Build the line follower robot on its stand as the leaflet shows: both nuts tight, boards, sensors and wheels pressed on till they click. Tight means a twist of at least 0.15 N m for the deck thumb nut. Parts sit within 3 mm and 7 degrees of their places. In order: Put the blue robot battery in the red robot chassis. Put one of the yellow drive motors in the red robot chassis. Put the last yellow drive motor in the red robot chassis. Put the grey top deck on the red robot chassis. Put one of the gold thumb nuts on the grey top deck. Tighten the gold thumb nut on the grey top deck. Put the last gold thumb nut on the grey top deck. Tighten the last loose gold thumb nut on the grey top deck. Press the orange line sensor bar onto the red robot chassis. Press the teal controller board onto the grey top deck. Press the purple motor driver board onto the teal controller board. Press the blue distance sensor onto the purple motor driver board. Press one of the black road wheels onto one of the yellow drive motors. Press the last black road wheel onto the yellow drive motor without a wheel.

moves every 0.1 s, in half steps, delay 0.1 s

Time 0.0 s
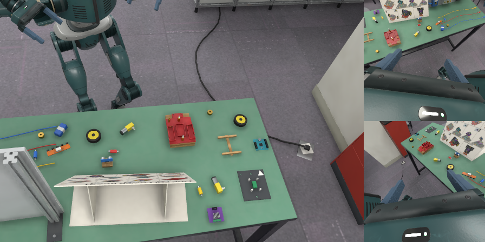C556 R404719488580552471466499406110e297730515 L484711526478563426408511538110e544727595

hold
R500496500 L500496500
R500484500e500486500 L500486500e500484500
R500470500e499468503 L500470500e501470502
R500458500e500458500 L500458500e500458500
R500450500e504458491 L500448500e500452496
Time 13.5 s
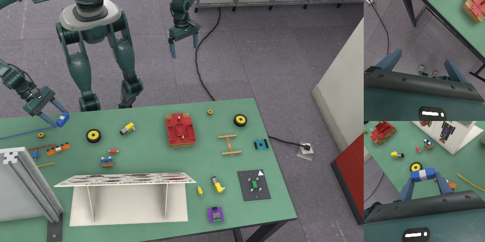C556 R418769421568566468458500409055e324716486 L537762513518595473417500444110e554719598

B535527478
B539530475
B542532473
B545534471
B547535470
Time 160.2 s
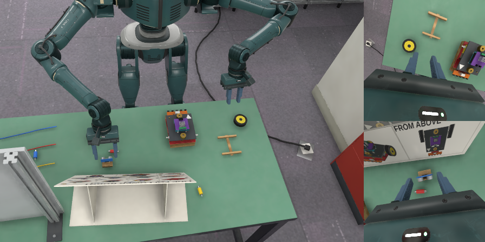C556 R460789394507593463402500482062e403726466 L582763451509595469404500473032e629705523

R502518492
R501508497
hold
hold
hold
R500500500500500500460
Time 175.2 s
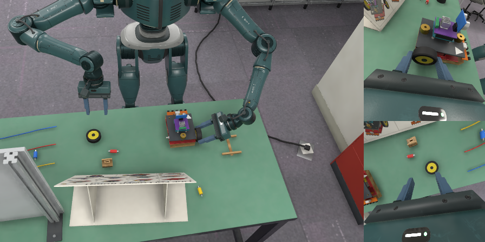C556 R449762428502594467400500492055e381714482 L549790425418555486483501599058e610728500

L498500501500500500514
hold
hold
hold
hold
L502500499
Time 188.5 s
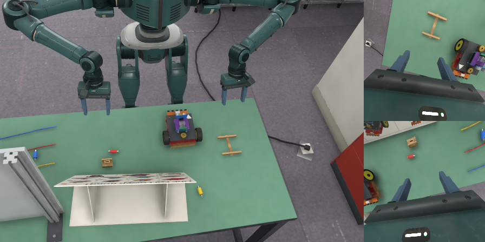C556 R449762428503594467400500492073e382695479 L582762451509595469404500474072e626688521

done
